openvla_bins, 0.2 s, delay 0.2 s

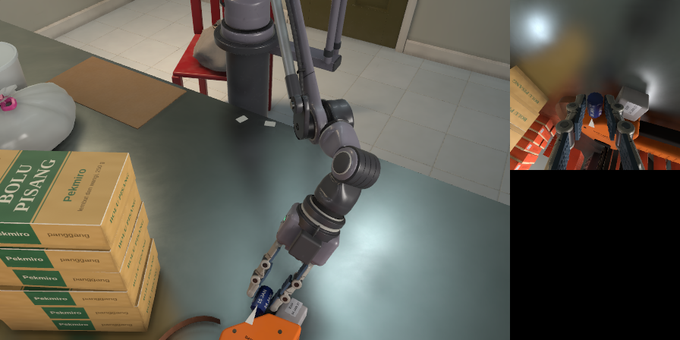R 19 186 605, -47 80 37, 85 52 -4, 27. Camera 600, 0 -71 -70

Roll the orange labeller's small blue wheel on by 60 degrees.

139 110 120 128 128 128 65
